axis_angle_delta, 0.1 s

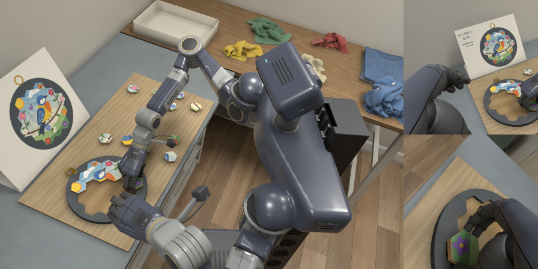R 429 -92 49, 1 0 -100, 39 92 0, 44, tips 15 16 125, 24 75 126, 6 75 125, -10 42 58, -22 41 53. L 377 216 384, -2 -50 -87, -89 41 -21, 96, tips 15 12 123, 21 -106 124, 4 -106 125, -13 -107 122, -28 -104 102. Base. Camera 345 646 1122, -11 -67 -73, -99 2 13

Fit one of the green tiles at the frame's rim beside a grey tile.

right position: 0.3 -0.1 -0.3; rotation: 0.94 -0.06 0.33 0.1; gripper: 3.0; thumb: 0.0 0.7 -0.2; index: -0.1 -0.4 -0.1; middle: 0.0 -0.3 0.0; ring: 0.0 0.0 0.0; little: 0.0 0.0 0.0
left position: 0.0 0.0 0.0; rotation: 0.95 0.32 -0.06 0.1
base: 0.0 0.0 0.0
